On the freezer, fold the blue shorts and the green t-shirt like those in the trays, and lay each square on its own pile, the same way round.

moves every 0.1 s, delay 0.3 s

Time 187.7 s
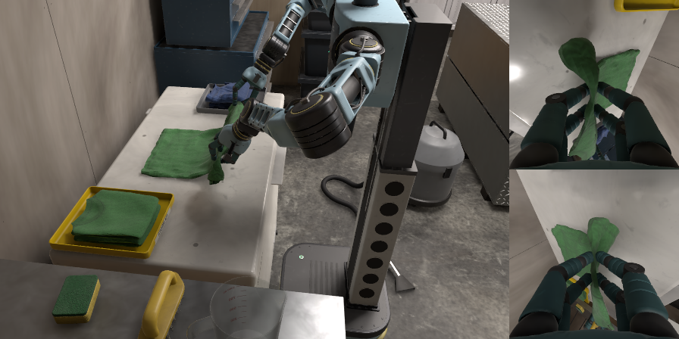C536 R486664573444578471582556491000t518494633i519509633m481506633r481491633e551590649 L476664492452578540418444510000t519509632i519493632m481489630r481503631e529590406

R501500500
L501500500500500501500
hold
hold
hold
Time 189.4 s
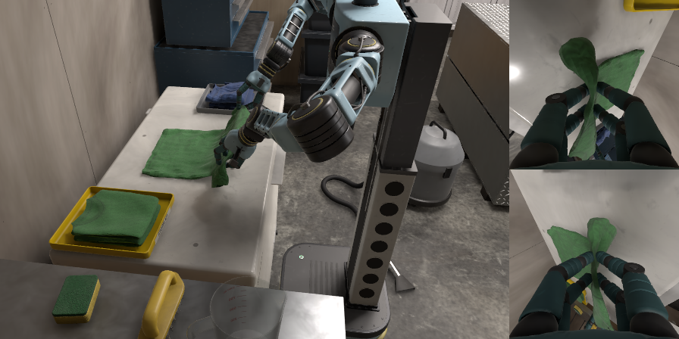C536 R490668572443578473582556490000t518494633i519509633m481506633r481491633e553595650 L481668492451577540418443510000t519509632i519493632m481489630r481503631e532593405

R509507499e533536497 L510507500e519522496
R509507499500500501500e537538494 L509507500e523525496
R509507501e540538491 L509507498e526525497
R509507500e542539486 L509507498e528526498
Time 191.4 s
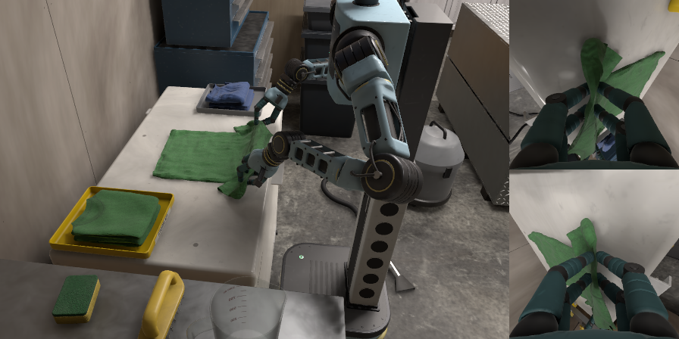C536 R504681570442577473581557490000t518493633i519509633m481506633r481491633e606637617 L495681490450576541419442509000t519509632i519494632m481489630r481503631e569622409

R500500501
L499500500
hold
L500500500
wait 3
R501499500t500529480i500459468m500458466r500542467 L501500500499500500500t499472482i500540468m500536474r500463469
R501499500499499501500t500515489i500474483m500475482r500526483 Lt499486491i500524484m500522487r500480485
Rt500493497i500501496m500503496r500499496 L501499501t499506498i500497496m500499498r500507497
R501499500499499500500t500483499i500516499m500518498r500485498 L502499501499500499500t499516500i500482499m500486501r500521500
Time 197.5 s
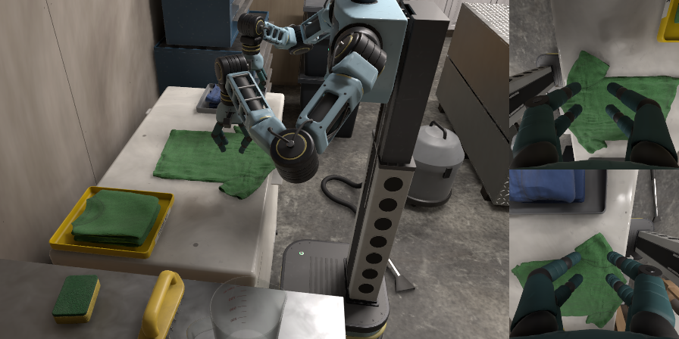C536 R497654579500600500599500489034t519475631i519525631m481525631r481475631e541628634 L486654491500600500401500512034t519525631i519475631m481474631r481526631e523620427

R499499481e488500489 B500485500
R499500482e488500489 B500486500
R499499483e490500490 B500487500
R499500485e491500491 B500489500
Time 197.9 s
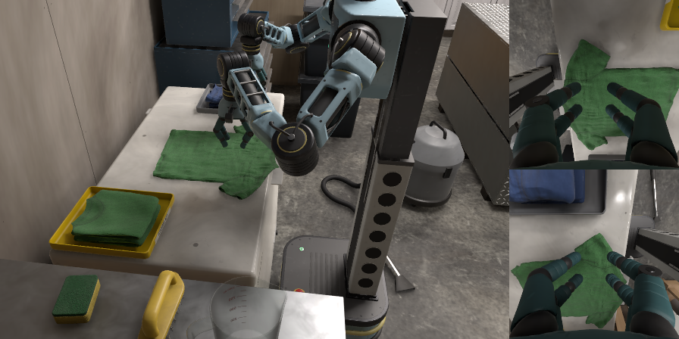C536 R497654579500600500599500489034t519475631i519525631m481525631r481475631e538628637 L487654497500600500401500512034t519525631i519475631m481474631r481526631e524620434

R499499488 B500491500
R500499491 B500493500
R500499494 B500496500
hold
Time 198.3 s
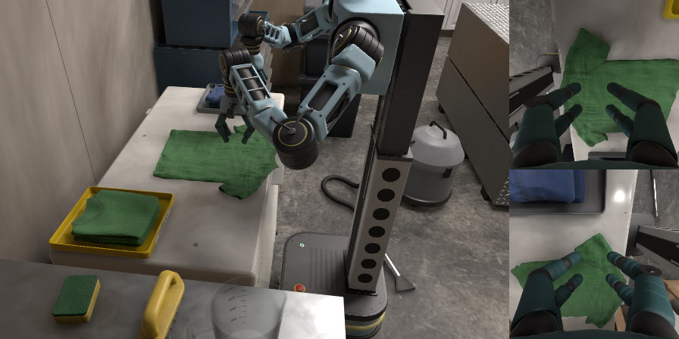C536 R497654579500600500599500489034t519475631i519525631m481525631r481475631e535628639 L488654503500600500401500512034t519525631i519475631m481474631r481526631e525621439

hold
hold
hold
hold
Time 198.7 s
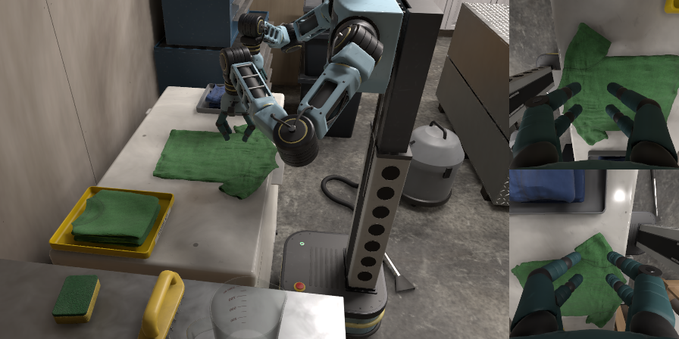C536 R497654579500600500599500489034t519475631i519525631m481525631r481475631e534628639 L488654505500600500401500512034t519525631i519475631m481474631r481526631e525621441

hold
R501500500500496500500t500499500i500501500m500501500r500499500 L497499505500503501500t500501500i500499500e494497503
R500500500500493500500e497492505 L493499510500506501500e488493506
R500500500500489500500e494487508 L489499515500508502500e482491509
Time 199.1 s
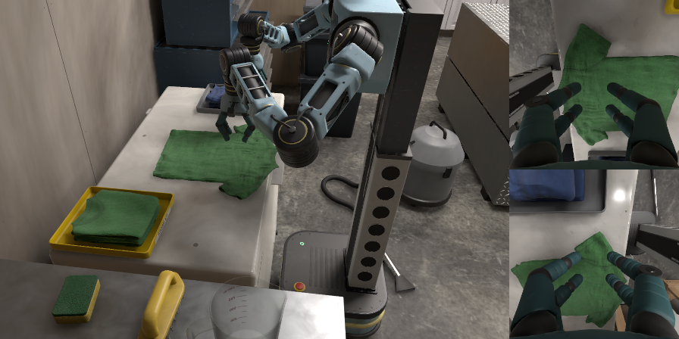C536 R497654579500600500599500489034t519475631i519525631m481525631r481475631e534628639 L488654504500600500401500512034t519525631i519475631m481474631r481526631e525621441

R499500501500487500500e493482511 L486500518499509502500e480489511
R500500501500485500500e493481511 L485500520499511503500e479489513
R500500501500484500500e493480511 L484499521499512503500e479489514
R500500500500483500500e493479511 L483499521500513503500e481493517
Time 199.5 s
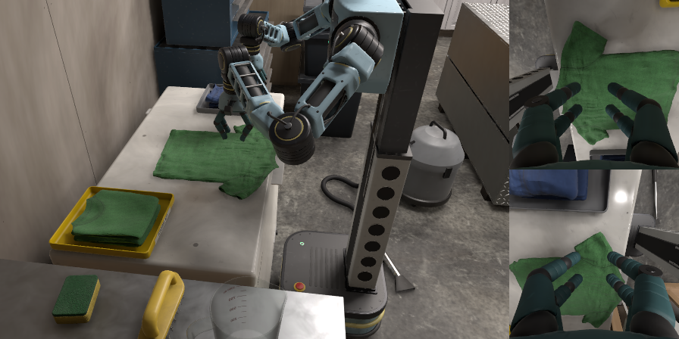C536 R496654578500600500600500495036t519474631i519526631m481526631r481474631e533626640 L486654507499600500401499517036t519526631i519474631m481474631r481526631e522619442

R500500500499482500500e493479510 L482499522500513503500
R499500500499481500500e494479509 L481499524500514504500
R499500500499481500500e494479508 L480499525499515504500
R499500500500480500500e494480506 L480499526499516504500
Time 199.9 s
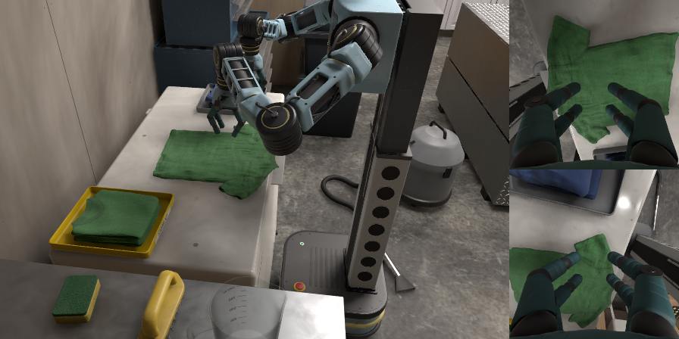C536 R496654579500600501599500513036t519474631i519526631m481526631r481474631e530620643 L480654513497600499405497530036t519526631i519474631m481474631r481526631e515616447

R500500501500479500500 L479499526499516504500
R499500501500478500500 L479500526500516505500
R500500500500477500500 L479500526500517505500
R499500500500477500500 L479500526500517505500
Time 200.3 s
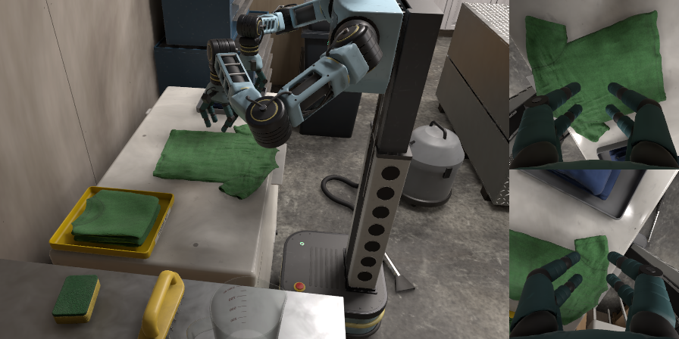C536 R495655578500600500594500534036t519474631i519526631m481526631r481474631e528613646 L473654521493600499411494545036t519526631i519474631m481474631r481526631e509615454

R499500500500476500500 L479499526499518505500
R499501500500476500500 L479499526499518505500
R500501499500476500500 L480499525499518505500
R500500499500476500500 L480499525499518504500
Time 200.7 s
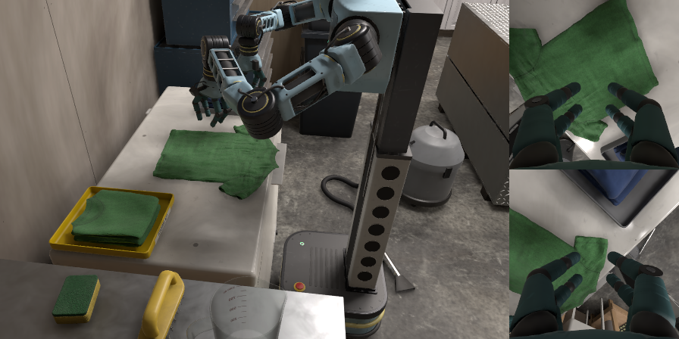C536 R495655579500600500582500557036t519474631i519526631m481526631r481474631e527610647 L465654530488599500421491561036t519526631i519474631m481474631r481526631e505614462

R500500499499476500500 L481499524499518504500
R500500500499475500500 L481499524498518503500
R500500500500475500500 L482500524498517503500
R500500500500476500500 L482500524497517503500
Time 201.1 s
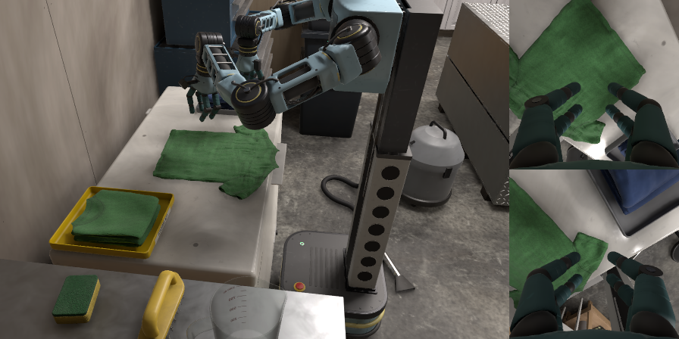C536 R494655579500600500561500579036t519474631i519526631m481526631r481474631e527609647 L457654539483599501438489578036t519526631i519474631m481474631r481526631e500612472

R499500499500476500500 L482500523497517503500
R499500499500476500500 L483500522497516503500
R499500499500477500500 L484500521497516503500
R500500499500477500500 L484500520498516503500
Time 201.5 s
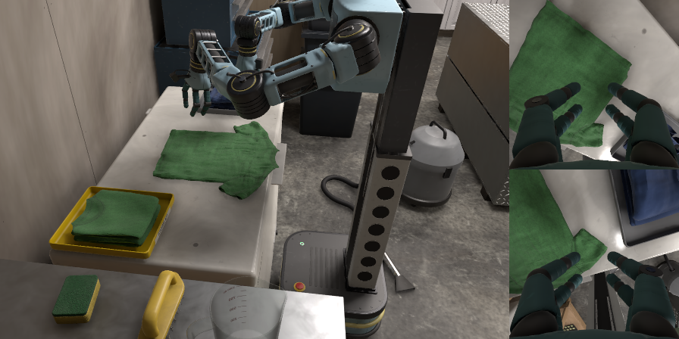C536 R494655579500600500540500592036t519474631i519526631m481526631r481474631e527608647 L451654546482598501453490588036t519526631i519474631m481474631r481526631e498610478

R500500499500478500500 L485500519498516503500
R500500499500478500500 L485501518498515503500
R500500499500479500500 L487501517497514503500
R501500500500480500500 L487501516497514503500
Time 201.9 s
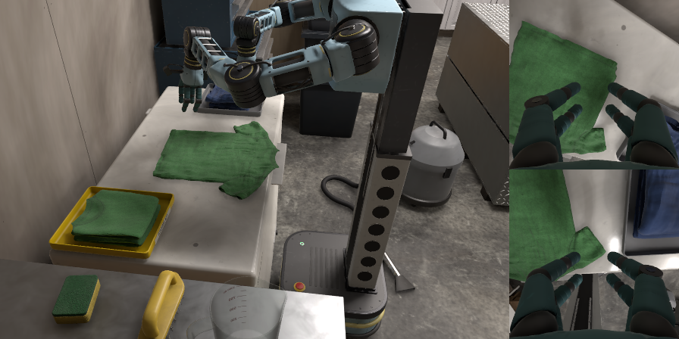C536 R493656578501600500514500599036t519474631i519526631m481526631r481474631e526607647 L445655553479598501470493595036t519526631i519474631m481474631r481526631e496607487

R501500500500481500500 L489500515497514502500
R501500500500482500500 L489500514498513502500
R500499499500483500500 L491500513498512502500
R500499499500484500500 L491500512499511502500
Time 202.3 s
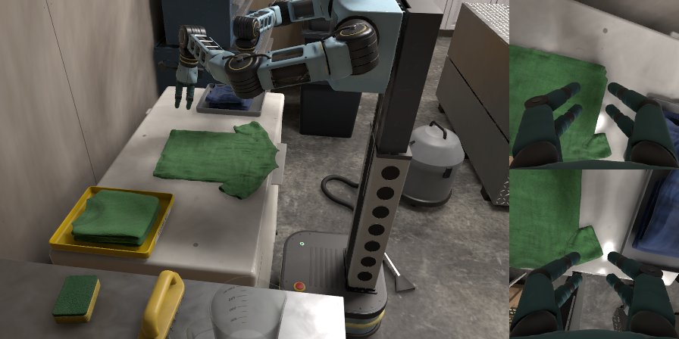C536 R493656578501600500487500599036t519474631i519526631m481526631r481474631e526606647 L439655560477597502489496599036t519526631i519474631m481474631r481526631e496604496

R500499498500485501500 L493501510498510502500
R501500499500487501500 L493500509499509502500
R501500499500488500500 L494500508498508502500
L496500505499506502500
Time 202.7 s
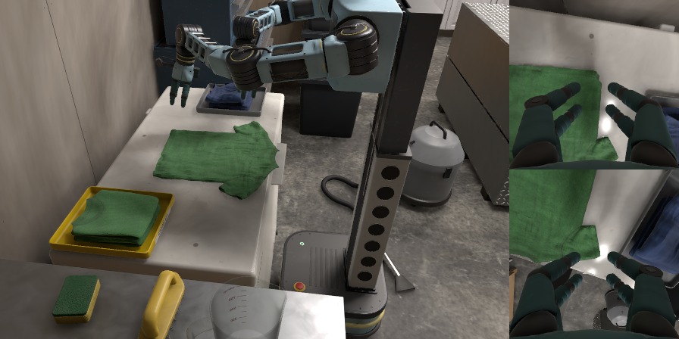C536 R493656579501600500470500595036t519474631i519526631m481526631r481474631e525606647 L436656564476597502501498600036t519526631i519474631m481474631r481526631e496602501

L499500502
hold
hold
hold
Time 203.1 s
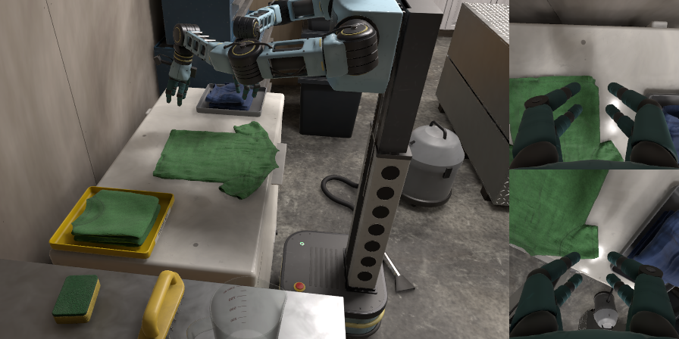C536 R493656578500600500457500590036t519474631i519526631m481526631r481474631e525605647 L433656567475597503511500599036t519526631i519474631m481474631r481526631e497601507

hold
hold
L502499498
hold
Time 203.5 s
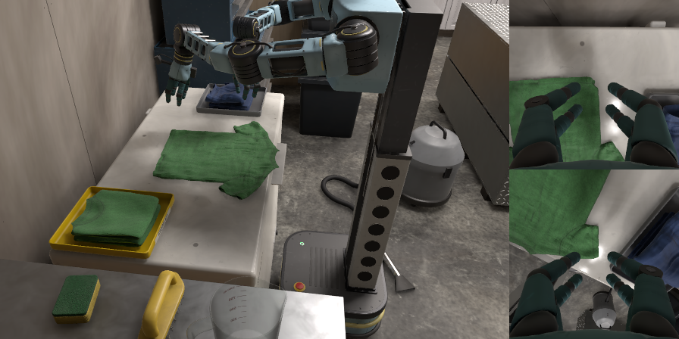C536 R493656578501600500456500590036t519474631i519526631m481526631r481474631e525605647 L433656567474596503512500599036t519526631i519474631m481474631r481526631e497601507

hold
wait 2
R501501499 L502501499
R501507499e499507500 L502507499e501509502
R501516499e499516500 L502516499e501518503
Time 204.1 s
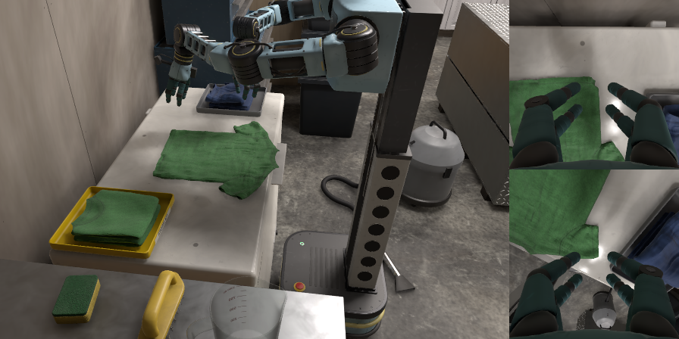C536 R493656578501600500456500590036t519474631i519526631m481526631r481474631e525605647 L433656567474596503512500599036t519526631i519474631m481474631r481526631e497601506

R501526499e500525500 L501525499e501525503
R500531499e500529500 L501530499e501528503
R500531499e500529500 L501531499e501529503
R501529499e500529500 L501529499e501528502
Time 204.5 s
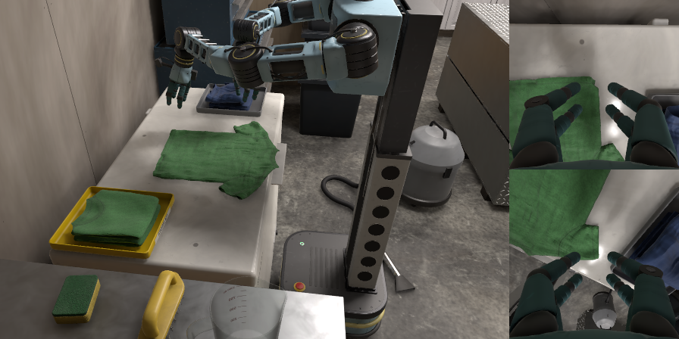C536 R493660578501600500456500590036t519474631i519526631m481526631r481474631e525609647 L434660567474596503512500599036t519526631i519474631m481474631r481526631e497605506

R501528499e500528500 L501528498e501528502
R501526499e500527500 L501525498e501526502
R501525499e500526500 L501524498e501525502
R501520499e500524500 L501520499e500523502
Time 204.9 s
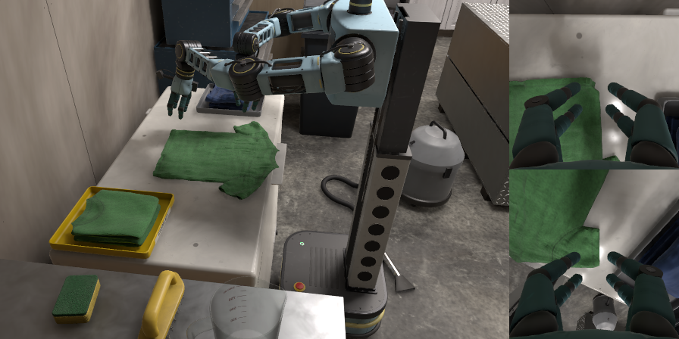C536 R493669578501600500456500590036t519474631i519526631m481526631r481474631e525617647 L434670567474596503512500599036t519526631i519474631m481474631r481526631e498613506

R501513499e499518500 L502513499e500518501
Le499510501
hold
hold
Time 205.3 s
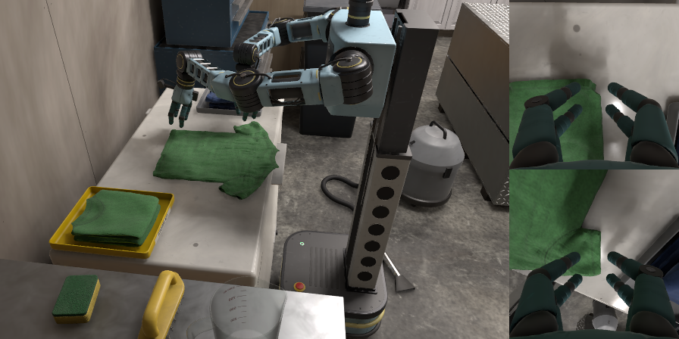C536 R493678578501600500456500590036t519474631i519526631m481526631r481474631e525627647 L433678567474596503512500599036t519526631i519474631m481474631r481526631e498623506

hold
hold
R501504500 L501504499
R501508500 L501507500
R501512500500500501500 L501511500
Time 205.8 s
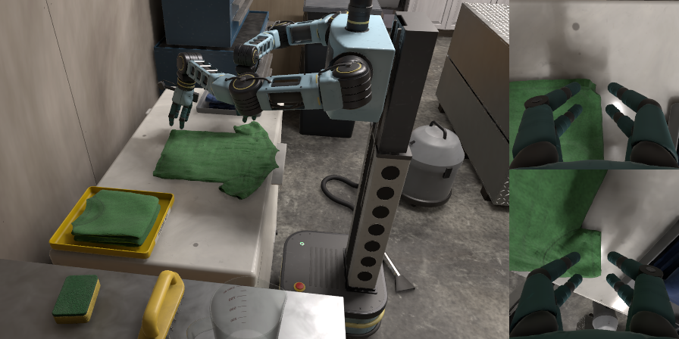C536 R493678578501600500456500590036t519474631i519526631m481526631r481474631e525628647 L434678567474596503512500599036t519526631i519474631m481474631r481526631e497624506

R500514500 L501512500500500499500
R500515500 L500513500
R500515500 L501514500
R500514500 L501513500
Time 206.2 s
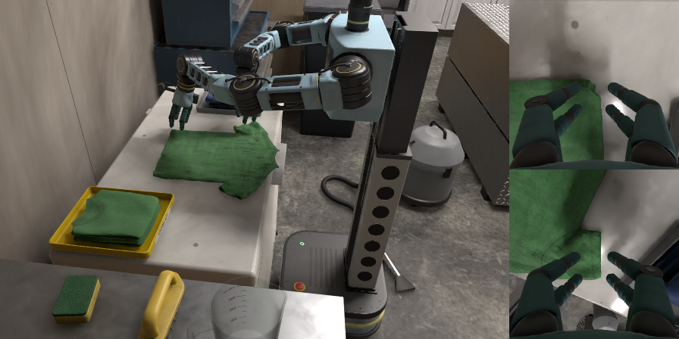C536 R493681578500600500456500590036t519474631i519526631m481526631r481474631e526629647 L434681567474597503512500599036t519526631i519474631m481474631r481526631e498625507

R500512500 L501511499
R501508500 L501507499
hold
hold
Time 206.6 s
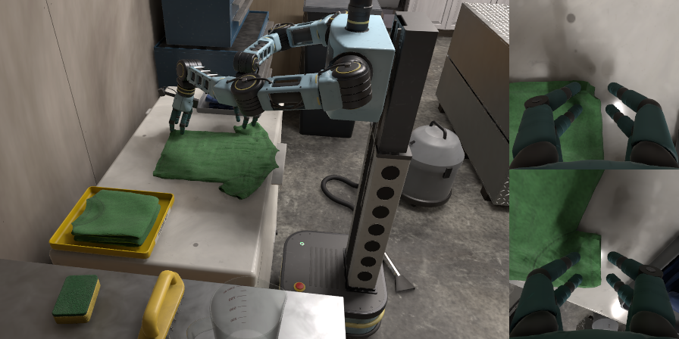C536 R492685579500600500456500590036t519474631i519526631m481526631r481474631e526630647 L433685567475597503512500599036t519526631i519474631m481474631r481526631e499626509

Lm500499500
R500500499
hold
Lm500499501
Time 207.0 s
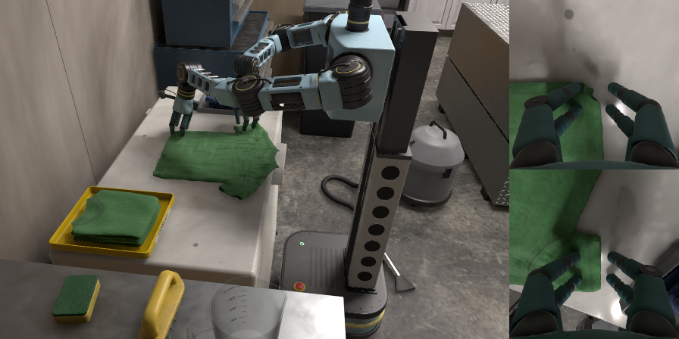C536 R492688579500600500456500590036t519474631i519526631m481526631r481474631e527631647 L433687567475597503512500599036t519526631i519474631m481475630r481526631e499626510

R501501499 L501500499
hold
R501502499 L501501499
L501501499501500500500m500498501
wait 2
R500502500r500499501
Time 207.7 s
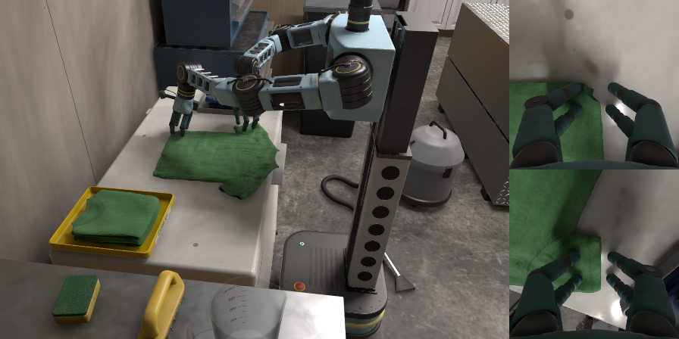C536 R492688579500600500456500590036t519474631i519526631m481526631r481474631e527631647 L433687567475597503512500599036t519526631i519474631m481475631r481526631e499626510

hold
L501502499
R501501499
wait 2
Lm500497500
hold
R500501500500499501500t500500501r500498501
Lm500497501
Lr500501500
R501502499
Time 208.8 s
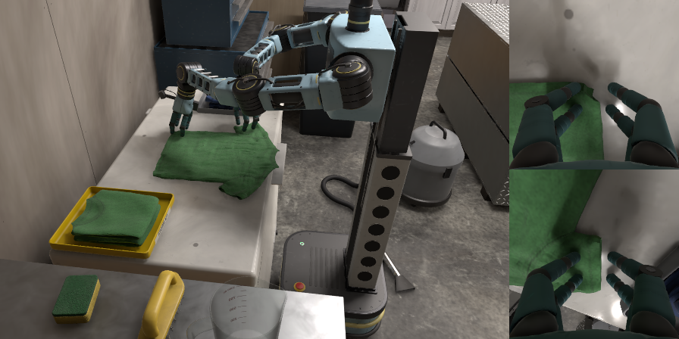C536 R492688579500600500456500590036t519474631i519526631m481526631r481475631e527632647 L433687568475597503512500599036t519526631i519474631m481474631r481526631e499626510

Rt500507500i500495500m500495500r500505500 Lt500495500i500504500m500503501r500496500
hold
R501501499t500507499i500495500r500506500 Lm500504500
R500501500t500507499i500495500m500495500r500506500 Lt500495500i500504500m500505500r500496500
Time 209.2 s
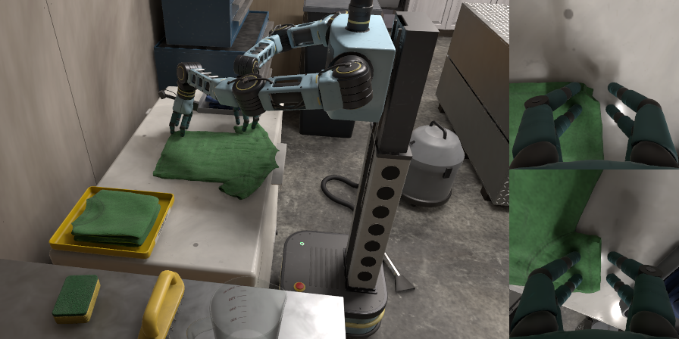C536 R492688579499600499455500589036t519474632i519526631m481526631r481474631e527631647 L433687568475597503512500599036t519526631i519474631m481474631r481526631e499626510

Rt500506500i500495500m500495500r500505500 Lt500495500i500504500m500505500r500496500
R500502500t500505500i500495500m500495500r500505500 Lr500496500
Rt500505500i500495500m500495500r500505500 Lt500495500i500504500m500504500r500496500
Rt500505500i500495500m500495500r500505500 Lt500496500i500504500m500504500r500496500
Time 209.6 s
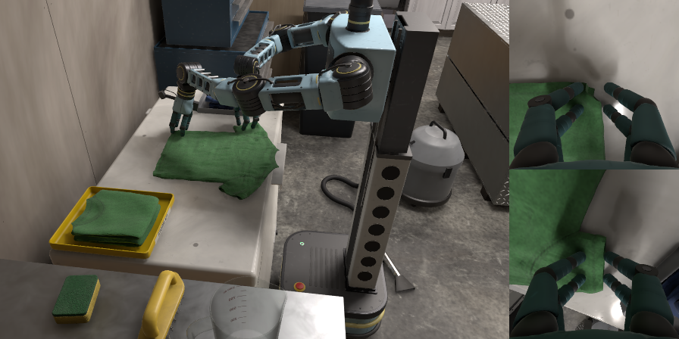C536 R492688579499600499455500589020t519484631i519519631m481520631r481481631e527631647 L433687567475597503512500599024t519519631i519479631m481478631r481520631e499626510

Rt500505500i500495500m500495500r500504500 Lt500496500r500496500
Rt500505500i500495500m500495500r500504500 Lt500495500i500504500m500504500r500496500
Rt500505500i500495500m500495500r500504500 Lr500496500
Rt500505500i500495500m500495500r500504500 L500501499t500495500i500504500m500503500r500496500
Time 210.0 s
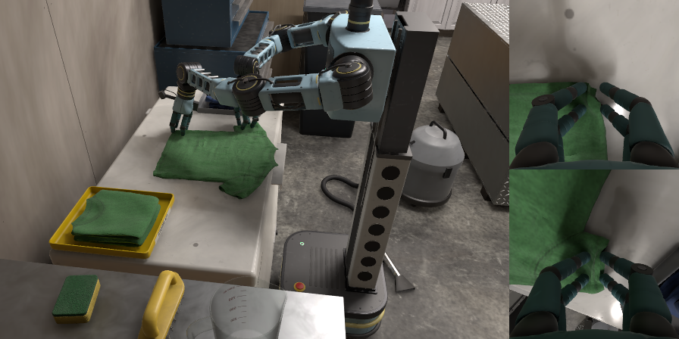C536 R492688579499600499455500589009t519489631i519514631m481515631r481486631e527632647 L433687567475597503512500599014t519514631i519483631m481482630r481516631e499626510

Rt500505500i500495500m500495500r500504500 Lt500495500i500504501m500500501r500496500
Rt500505500i500494500m500495500r500504501 Lt500495500m500498501r500501500
Rt500501500m500495500r500504501 Lt500495500i500504500
Ri500497499m500494500r500499500 Lt500495500i500505500
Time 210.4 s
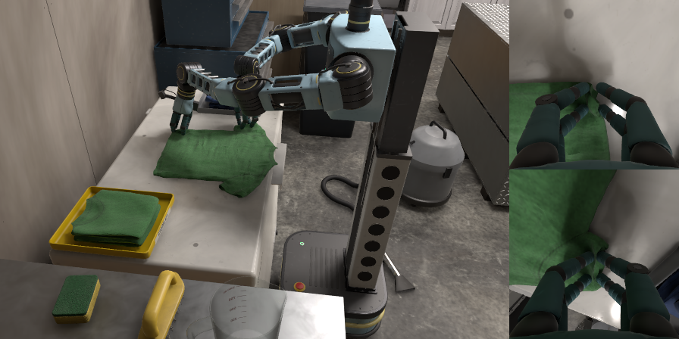C536 R492688579499600499455500589001t519494631i519511632m481510631r481489631e527632647 L433687567475597503512500599007t519509631i519486631m481484630r481513631e499626510

R500502501t500500499m500493499 Lt500495500i500505500
Rm500492499 Lt500496500i500505500
Rt500508497i500487495m500489495r500511496 Li500506500
R501501499t500519490i500472484m500475484r500527486 L501502499i500508499
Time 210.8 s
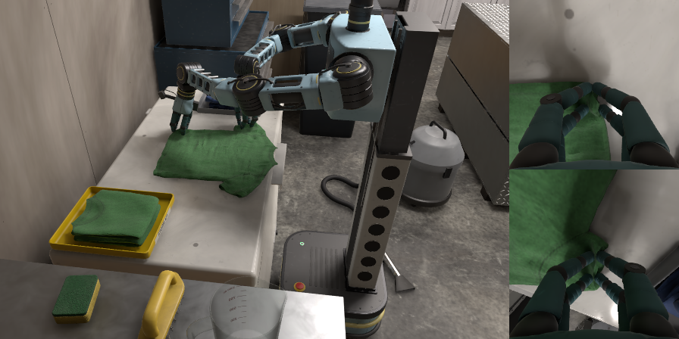C536 R492688579499600499455500589001t519493632i519510633m481507632r481490631e527631647 L433687567475597503512500599000t519504631i519490631m481484630r481514631e499626510

Rt500527483i500460471m500464470r500540473 Li500509499
Rt500529480i500458467m500461466r500542469 Lt500495497i500508496m500502499r500497499
Rr500541469 Lt500486492i500521488m500516494r500483493
R500502500 Lt500476485i500534476m500529484r500469483
Lt500470479i500542465m500536476r500464474
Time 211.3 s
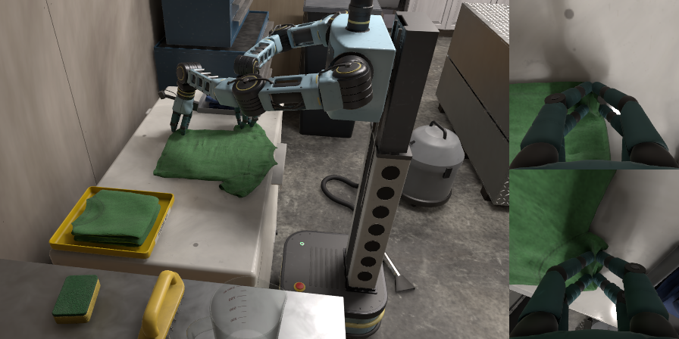C536 R492688579499600500455500589000t518494631i519509632m481505632r481490631e527631647 L433687567475597503512500599000t519504633i519492634m481484630r481514631e499626510

Lt500474483i500538472m500528483r500473482
R501501500 Lt500473482i500540469m500530481r500471480
L500501500t500473481i500540468m500530480r500470479
Lt500472480i500542466m500532478r500468477
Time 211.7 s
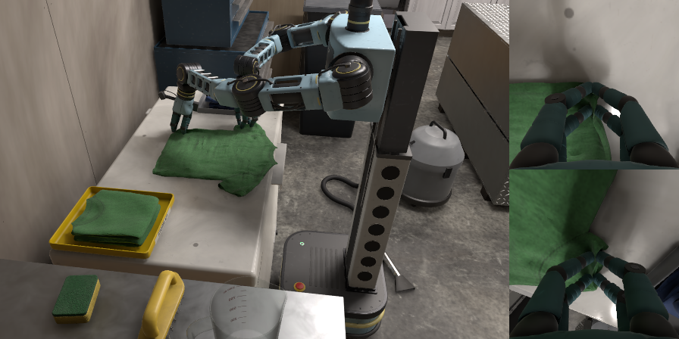C536 R492688579499600500455500589000t518494631i519509632m481505632r481490631e527631647 L433687567475597503512500599000t519502631i519493632m481491628r481507628e499626510

R501502499
hold
hold
hold
hold
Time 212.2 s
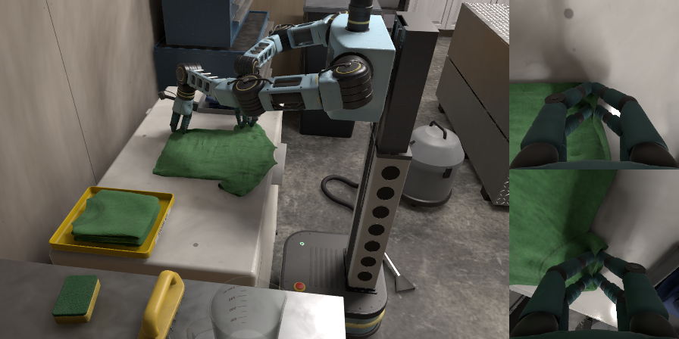C536 R492688579499600500455500589000t518494631i519509632m481505632r481490631e527631647 L433687567475597503512500599000t519502631i519493632m481491628r481507628e499626510

R500501500
hold
L501502499
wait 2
R501497498500502500500 L501500499
R501492497500503500500 L501498499
R500487495499505500500 L501496498500499501500
R500483494499505500500 L501493497
R500481492499506499500 L501492496
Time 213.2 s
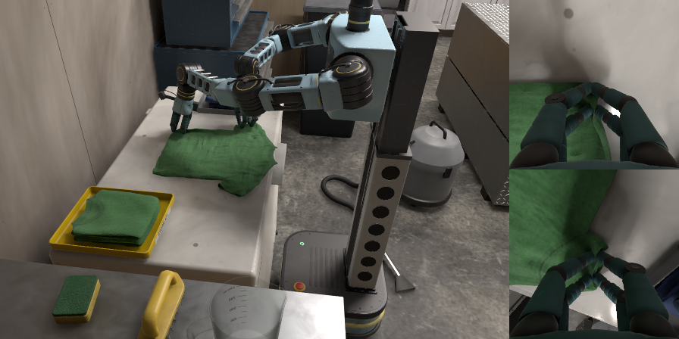C536 R492688579499600500456500590000t518494631i519509632m481505632r481490631e527631647 L433687567475597503512500599000t519502631i519493632m481491628r481507628e499626510

R501481491499506499500 L501491496
R500481490499507500500 L501491496501499500500
R500481489499507500500 L501492496
R499482487499508500500 L501493495
